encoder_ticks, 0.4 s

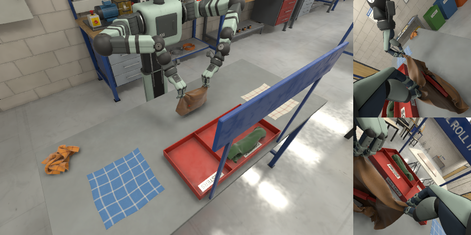R joints 97 48 84 119 67 30 -30, 504 -162 188, 2 4 -100, 99 12 2, 0, tips 12 33 104, 18 43 106, 4 43 106, -11 38 102. L joints 108 28 58 99 24 -15 -88, 492 14 175, 1 -4 -100, -21 98 -4, 0, tips 13 -31 105, 18 -42 105, 6 -41 106, -10 -38 102. Torso joints 836. Base. Camera 1089 -581 770, -58 39 -72, 56 83 -1
3149,2593,3003,3399,2809,2389,1704,0,12,33,104,18,43,106,4,43,106,-11,38,102,3281,2363,2708,3172,2326,1879,1042,0,13,-31,105,18,-42,105,6,-41,106,-10,-38,102,836,0,0,2048

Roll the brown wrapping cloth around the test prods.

3169,2623,3008,3427,2819,2383,1704,0,16,60,90,16,26,98,4,35,101,-11,38,102,3290,2366,2721,3192,2319,1890,1059,0,16,-64,89,16,-25,97,4,-31,100,-10,-39,102,836,0,0,2048
